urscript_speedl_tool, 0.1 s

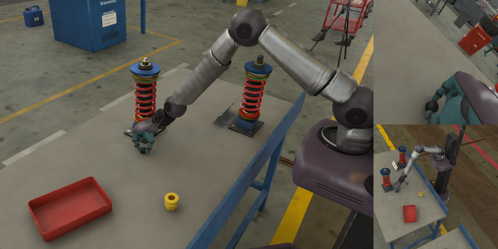R -109 744 955, 0 100 0, -92 0 38, 10, tips 17 29 124, 15 64 125, 7 45 63, -10 43 56, -22 42 51. Base. Camera 1502, 4 55 84, 100 -7 0

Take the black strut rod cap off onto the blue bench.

speedl(in_tool([0.000, 0.000, 0.000, 0.00, 0.00, 0.00]), a=5)
rq_move(217)
set_thumb([0.000, -0.026, 0.001])
set_index([-0.002, 0.025, 0.001])
set_middle([0.000, 0.000, 0.000])
set_ring([0.000, 0.000, 0.000])
set_little([0.000, 0.000, 0.000])
set_base([0.000, 0.000, 0.00])
